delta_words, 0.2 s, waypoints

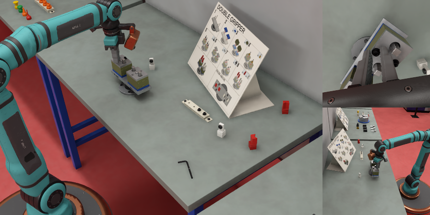R -266 996 1615, 0 100 0, 15 0 99, 15. Base. Camera 1119, -5 62 79, 100 8 0

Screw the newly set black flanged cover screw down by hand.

R right 0 ccw 58 B500501500
